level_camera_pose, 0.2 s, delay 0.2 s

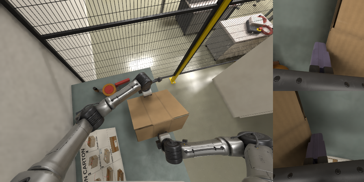R 147 728 -13, -9 94 32, 25 33 -91, 0. L 69 724 268, 18 98 -3, 27 -8 -96, 0. Base. Head 0 69. Camera 1758, 0 93 36, 100 0 0
R537682247491594532525533409000 L517681317518598497527492404000 B500500500 E500500

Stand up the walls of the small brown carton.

R534680257486581557520559422000 L520679311531595493524485404000
